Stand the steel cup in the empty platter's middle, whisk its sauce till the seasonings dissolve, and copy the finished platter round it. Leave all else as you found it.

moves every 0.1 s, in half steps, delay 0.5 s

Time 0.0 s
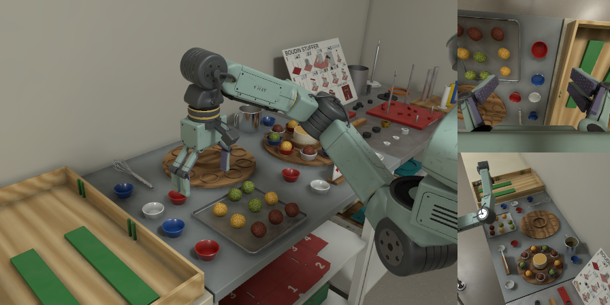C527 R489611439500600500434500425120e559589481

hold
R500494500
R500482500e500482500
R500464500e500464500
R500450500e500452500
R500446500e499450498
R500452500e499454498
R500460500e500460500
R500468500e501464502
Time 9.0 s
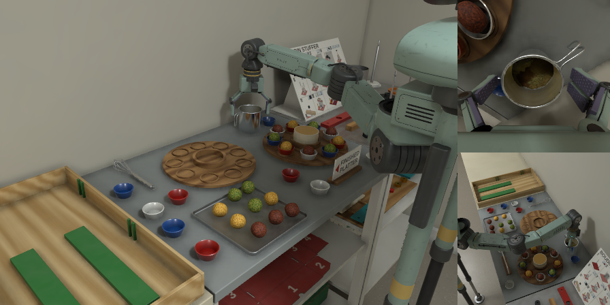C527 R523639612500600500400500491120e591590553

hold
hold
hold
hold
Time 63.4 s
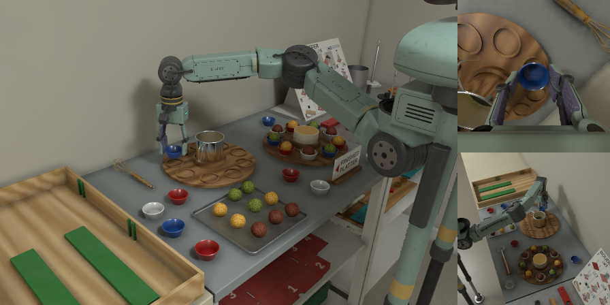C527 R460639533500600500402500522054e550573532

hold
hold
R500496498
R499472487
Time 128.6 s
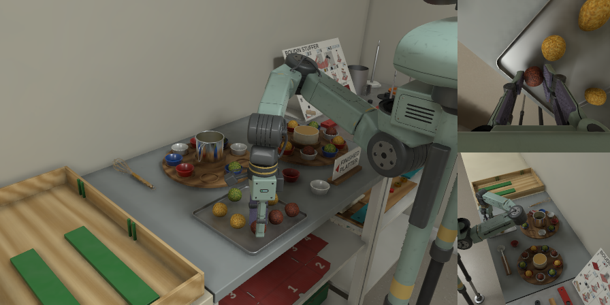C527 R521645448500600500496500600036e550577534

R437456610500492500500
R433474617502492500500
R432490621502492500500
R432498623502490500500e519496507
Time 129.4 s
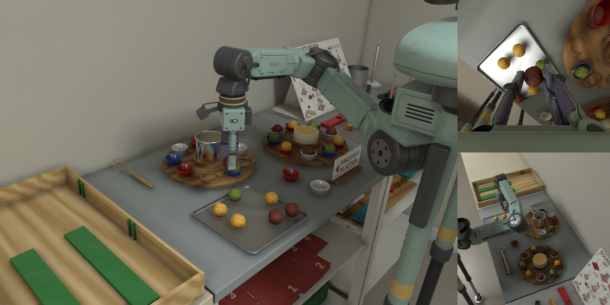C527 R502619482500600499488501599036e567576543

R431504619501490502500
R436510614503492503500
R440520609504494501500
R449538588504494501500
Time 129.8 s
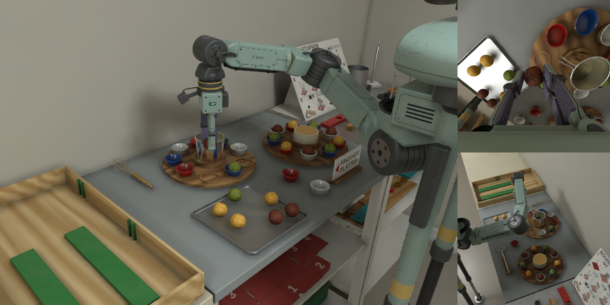C527 R488618508501600499481501598036e568577544

R457552574504494501500
R470556554
R478554540501496502500
R486540521
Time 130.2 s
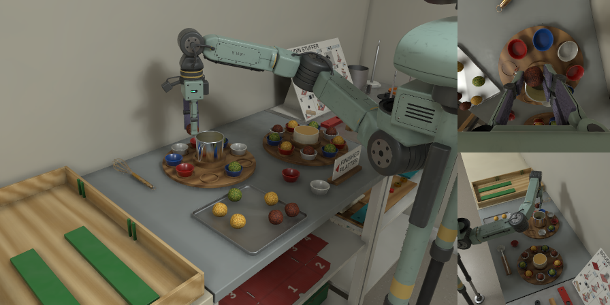C527 R474619533501600499475501597035e561579541

R494522509
R498508501
hold
hold
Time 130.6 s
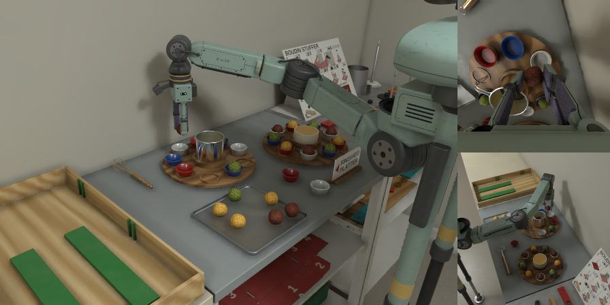C527 R465628549501600499471501596035e552584537

hold
hold
R496514499
R494526499
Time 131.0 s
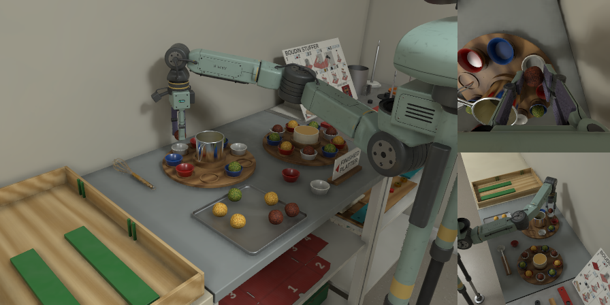C527 R463633552500600500470500595036e551587537

R495532497
R497528497
R498522500
R500518500
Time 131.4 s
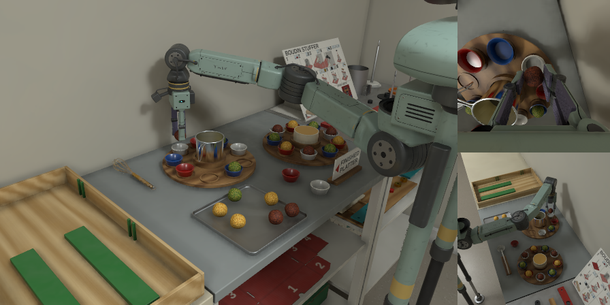C527 R463634552500600500470500595036e551587537

R500512500
R500506500500500500512
hold
hold
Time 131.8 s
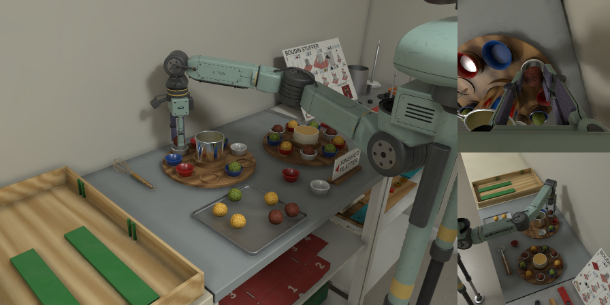C527 R462639551500600500470500595036e551589537

hold
hold
hold
R500496500
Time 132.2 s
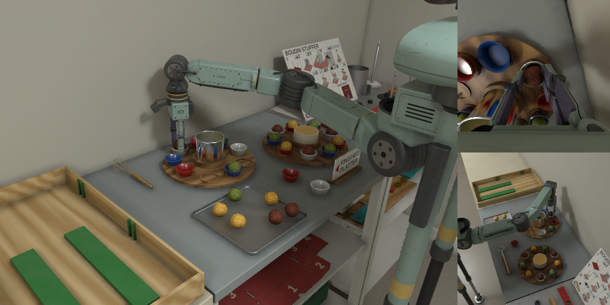C527 R462642551500600500470500595036e551591538

R501472494500502500500
R506442485
R516424461500504500503
R528422437500506500500
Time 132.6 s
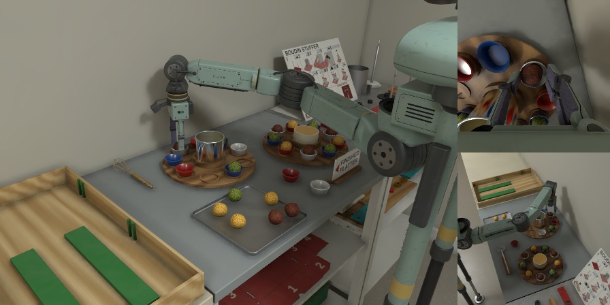C527 R462642551500600500470500595048e551591538

R536436412500508500500
R542454399500508498500
R547476388499510498500
R547490386498510500500e524496512
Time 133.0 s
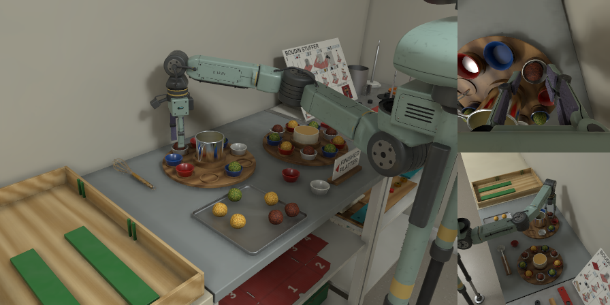C527 R463636550500600500471500596048e551588537

R547500388498510500500
R548506384499510498500
R550514385499510498500
R547518386498510500500
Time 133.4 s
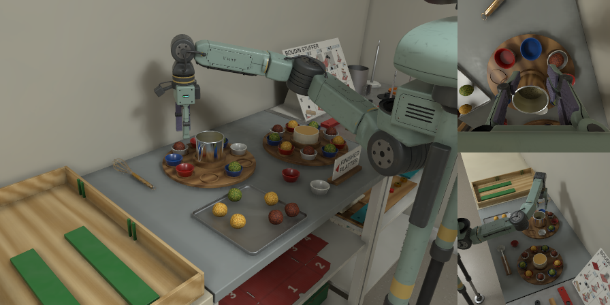C527 R470623533500600501476499597051e558580540

R547522388498510500500
R546526390498510500500
R541526403498510500500
R536524412496508499500
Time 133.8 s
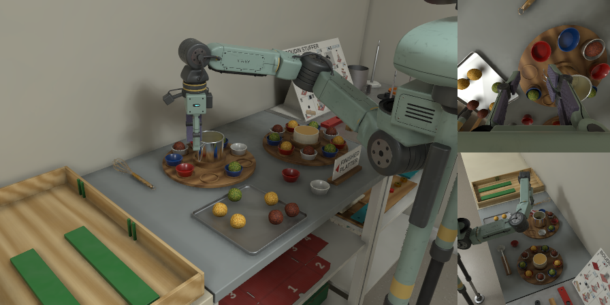C527 R480622509500600501483499599051e562578541

R532522423499506498500
R527520435499506498500
R517516459
R507510481
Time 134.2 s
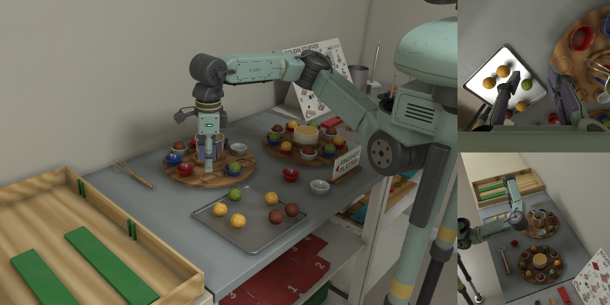C527 R490626486499600501491499600051e561577540

R501506494
hold
R500500500
hold
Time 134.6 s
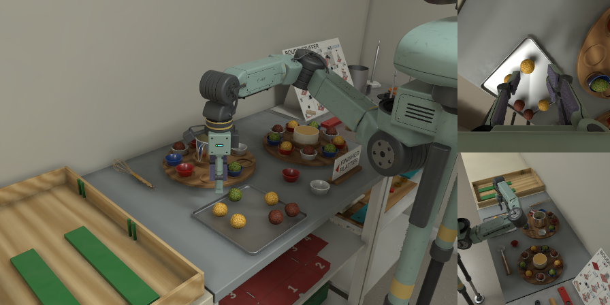C527 R496630471500600501495499600051e556576537

hold
hold
R500522502500500502500
R499544504
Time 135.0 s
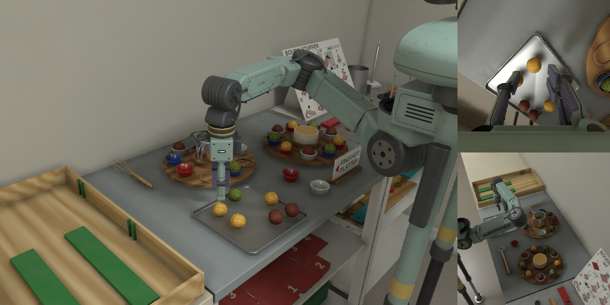C527 R498632467501600500497500600051e555576536

R499552504
R498546501
R500540500
R500532500
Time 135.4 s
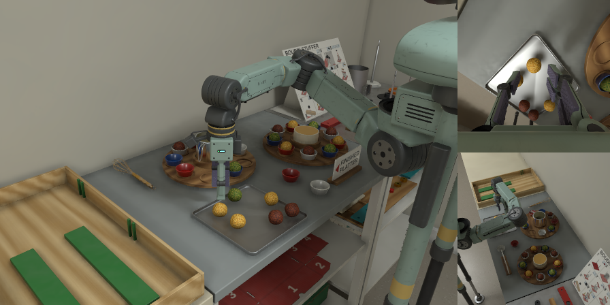C527 R498632467501600500496500600051e555576536

R500522500
R500512500500500500483
hold
R500502500
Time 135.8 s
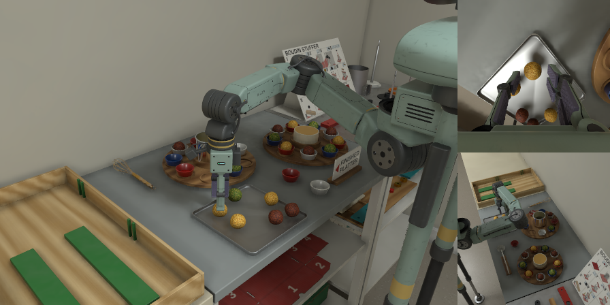C527 R497642468500600500497500600051e555580538

hold
hold
hold
R500496500e501506502
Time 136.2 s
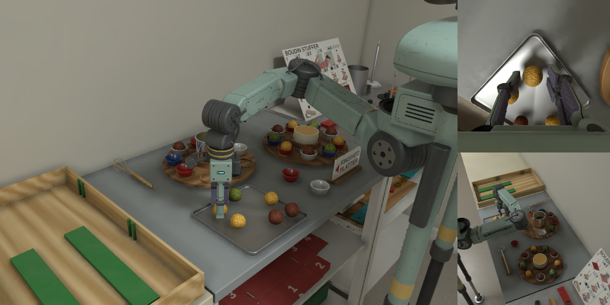C527 R497647468500600500496500600049e554583538

R500476502
R497452512500498500500
R492434539500496500500
R484432570500494500500
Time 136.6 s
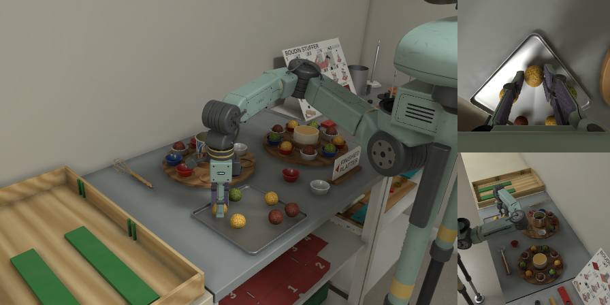C527 R497647468500600500497500600036e554583538

R480436598500494500500
R478444614500492500500
R476448620500490500500
R475452617500490500500
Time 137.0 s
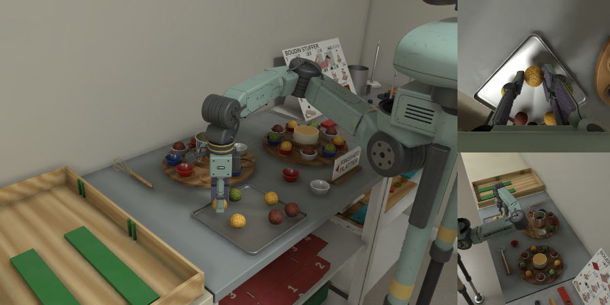C527 R497642469500600500496500600035e555581538

R474458621502490500500
R473466625502490500500
R473480625502492500500
R472492629502490500500
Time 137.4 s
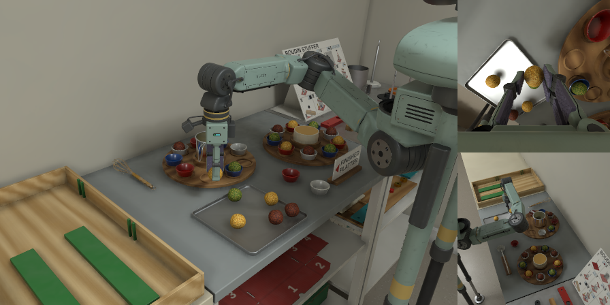C527 R493628487500600500491500600035e564578542

R472498629502490500500
R473502625502490500500
R474510619502490500500
R475520609502492500500
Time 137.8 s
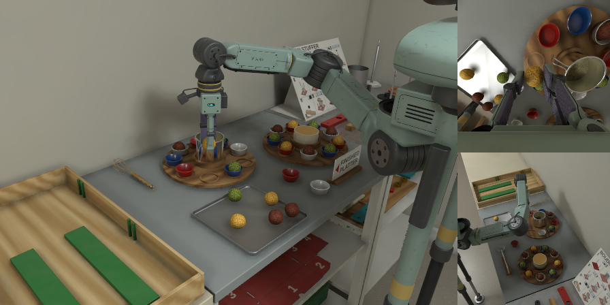C527 R488619513500600499484501599035e570577545

R479536592502494500500
R482550570504494501500
R487560552504496501500
R490556531
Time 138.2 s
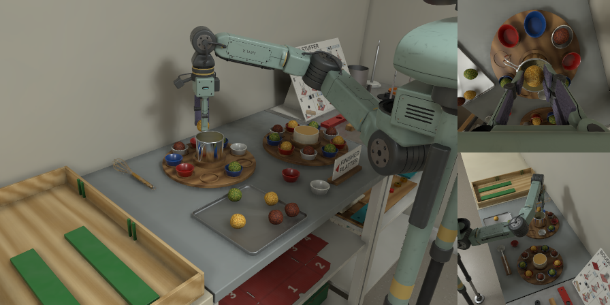C527 R483618537500600499478501598035e570579545

R494540517
R497520505
hold
R500502500
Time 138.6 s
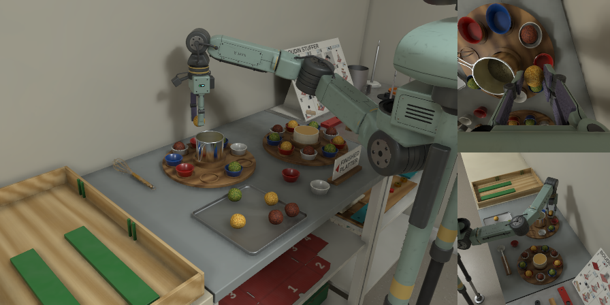C527 R478625560500600499472501596035e565583544

hold
hold
hold
R500502500
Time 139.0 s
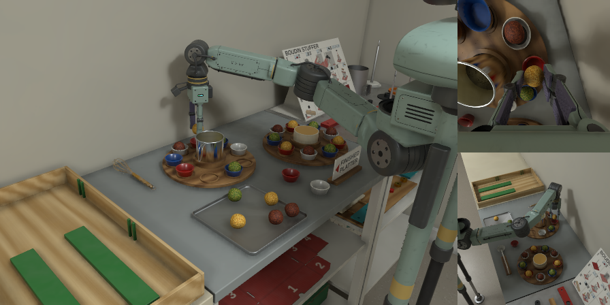C527 R477633564500600500471500596035e563587544

R500514500500498500500
R500526498
R499532498
R498528500
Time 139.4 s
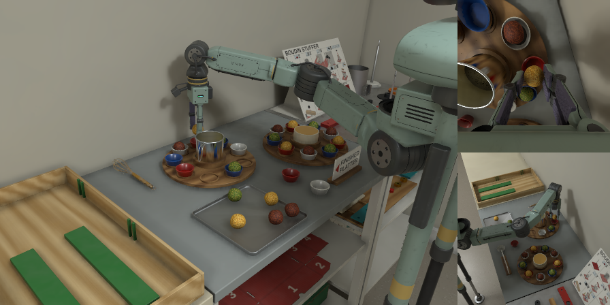C527 R477633565500600500471500596035e564587544

R498522500
R500516500
R500510500
R500506500500500500512
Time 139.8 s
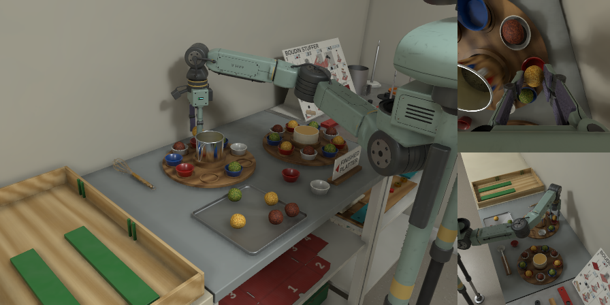C527 R477636564500600500470500595035e564588545

hold
hold
R500502500
R500496500
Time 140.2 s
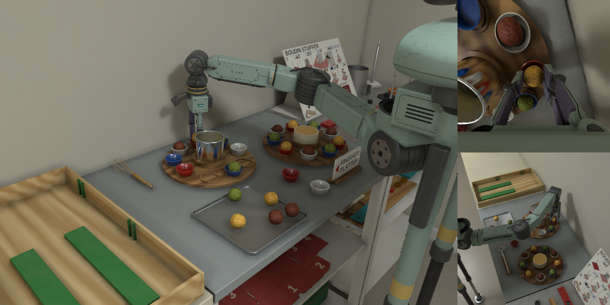C527 R476641564500600500470500595035e564591545

R500470500
R500438498500500500503
R504410484
R510402468
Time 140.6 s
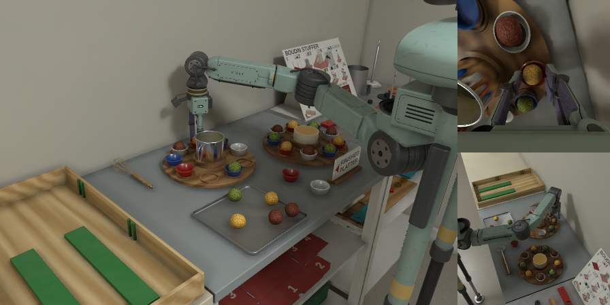C527 R476642564500600500470500595047e564591545

R521426433e522468503
R531460403
R536486383e540482512
R537496377e538468505
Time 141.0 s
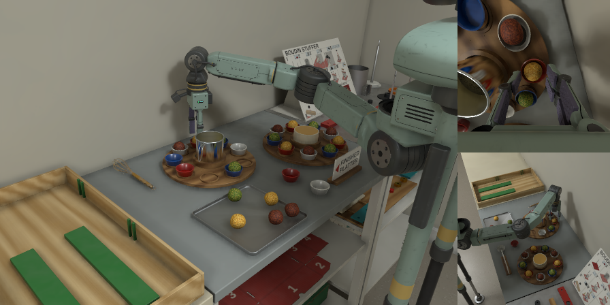C527 R476636564500600500470500595048e564588545

R538502375e531470501
R537502377
R538504375
R538504375
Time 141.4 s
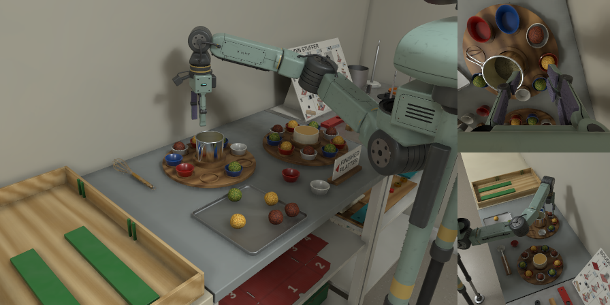C527 R480620551499600501470499595051e568581545

R538508375
R537514379e479506495
R536520381e469510492
R534522381e464502487
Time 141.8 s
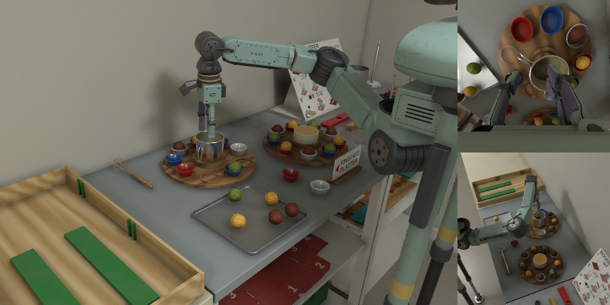C527 R488620526499600501470499595051e575575546

R537522379e459494482
R535520385
R531520394
R529520402
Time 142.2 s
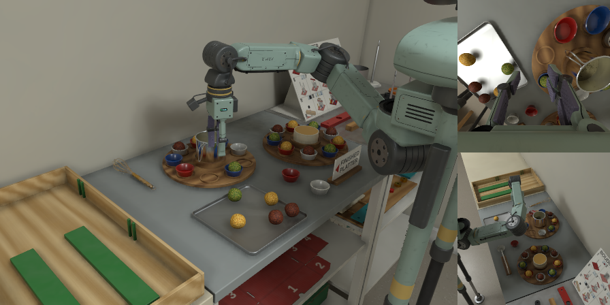C527 R496621500499600501470499595051e574573545

R525522418
R520524435
R512520462
R504514483
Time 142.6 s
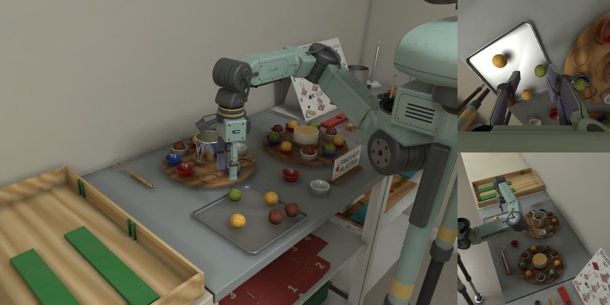C527 R504626475499600501470499595051e565572541

hold
hold
hold
R497522497
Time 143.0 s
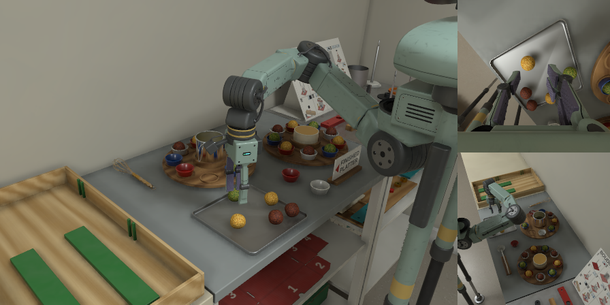C527 R509630458500600501470499595051e556570535

R495544497
R495552497
R496546499
R499540498
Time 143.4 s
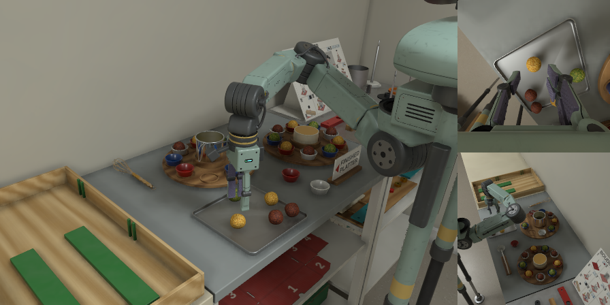C527 R510632456500600500470500595051e555570534

R500534500
R500522500
R500512500500500500483
R500504500
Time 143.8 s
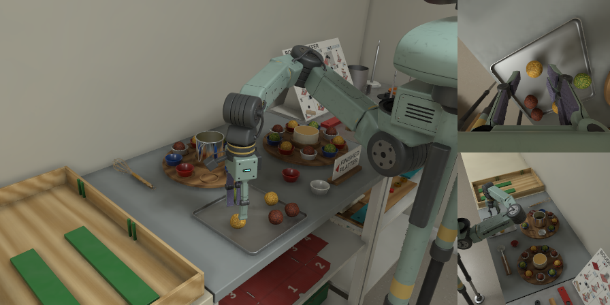C527 R509638455500600500470500595051e553573534

hold
hold
hold
hold
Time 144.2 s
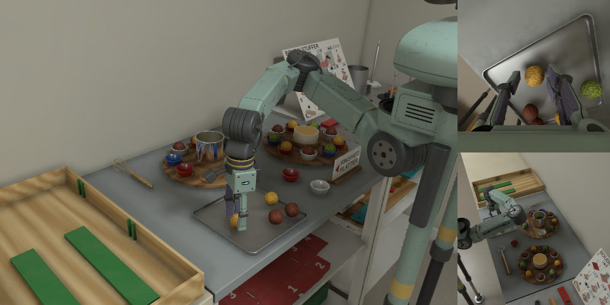C527 R508646455500600500470500595051e552576534

R500496500
R499476504
R493454511
R479442534500496500500
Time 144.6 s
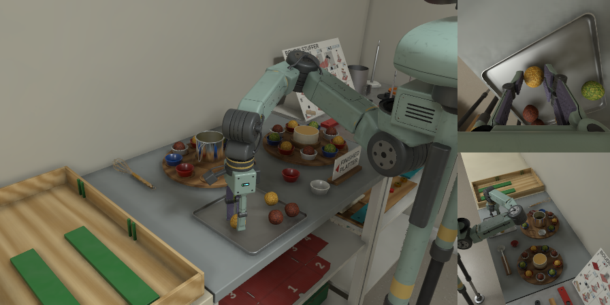C527 R509647455500600500470500595037e551576534

R462442563500492500500
R445452587498490500500e533512525
R438462600500488500500
R437470604500486500500
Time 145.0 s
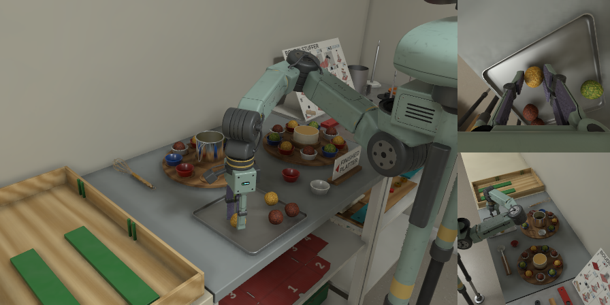C527 R508645455500600500470500595036e552575534

R434470607502486500500
R434470607502488500500
R434472605502488500500
R437472602502488500500
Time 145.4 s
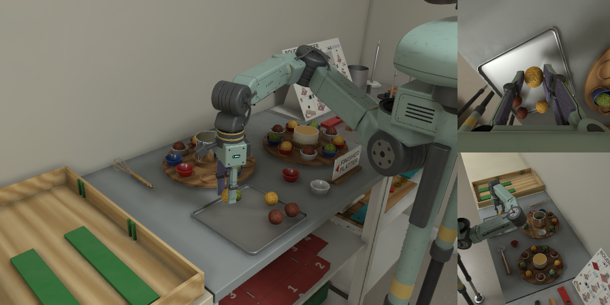C527 R501633467500600499466500594036e558574538

R442480591502488500500
R450508576502490500500
R460536562502492500500
R469552548501494502500
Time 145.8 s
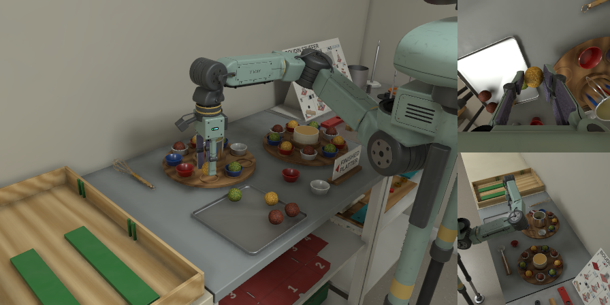C527 R487627489500600499457501590036e561576540

R477550533501496502500
R487536517
R495518505
hold
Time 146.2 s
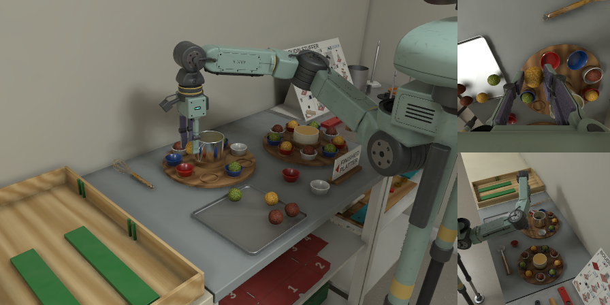C527 R475623508501600499450501586036e559577539

R500502500
hold
hold
hold
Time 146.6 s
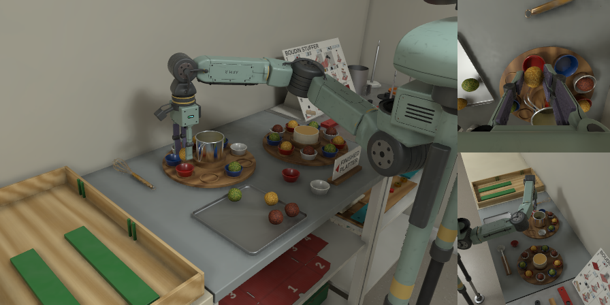C527 R470633516500600500447501585036e557583540

R499518498500498500500
R497536495
R499540496
R500530498
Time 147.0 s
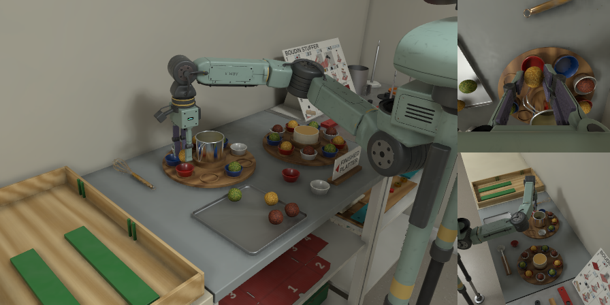C527 R470634516500600500447500585036e557583540

R500518500
R500510500500500500511
hold
R500502500
